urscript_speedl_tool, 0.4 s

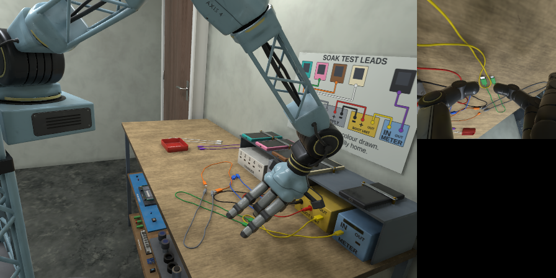R 197 428 639, -25 94 23, -79 -6 -62, 27, tips 0 -26 158, 30 125 157, 0 24 160, -30 125 157. Base. Camera 489, 2 32 95, 100 -7 0

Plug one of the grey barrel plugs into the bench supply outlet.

speedl(in_tool([0.033, -0.008, 0.099, 0.03, -0.02, 0.11]), a=5)
rq_move(210)
set_thumb([0.000, 0.000, 0.000])
set_index([0.000, 0.000, 0.000])
set_middle([0.000, 0.000, 0.000])
set_ring([0.000, 0.000, 0.000])
set_base([0.000, 0.000, 0.000])
